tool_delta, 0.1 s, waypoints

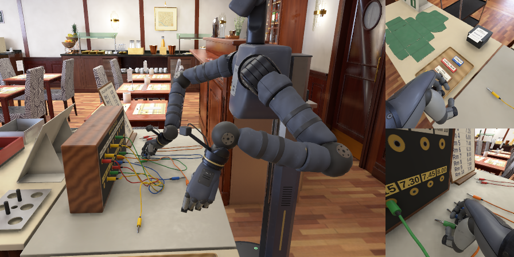R -247 612 1369, -46 86 -22, -42 0 91, 11, tips 17 29 107, 18 66 108, 6 43 74, -10 40 66, -21 39 60. L -10 447 715, -27 82 50, 31 -42 85, 11, tips 18 -29 107, 18 -66 107, 6 -43 74, -10 -41 66, -21 -39 60. Camera 635, 0 31 95, 100 -1 0

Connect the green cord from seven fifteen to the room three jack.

R487500523500501500501t500500499i500500500m500500499r500500500l500500500 L499500500500500500499t499499499i500501500m500500500r500500500l500500500
